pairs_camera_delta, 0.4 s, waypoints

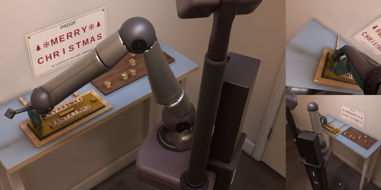R -370 107 1350, -2 75 66, -49 -58 65, 15, tips 13 31 124, 22 62 126, 5 60 125, -9 40 59, -21 39 54. Base. Camera 1013, 2 -75 -66

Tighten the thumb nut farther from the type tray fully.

position x=+1 y=+1 z=+1 rotation rx=-0.1 ry=+15.8 rz=+13.5 grip=-15 thumb thumb_x=+8 thumb_y=+36 thumb_z=-17 index index_x=-2 index_y=-21 index_z=-9 middle middle_x=+0 middle_y=-16 middle_z=-8 ring ring_x=-1 ring_y=+1 ring_z=-3 little little_x=+0 little_y=+1 little_z=-2 | base forward=+0 left=+0 turn_left=+0.0
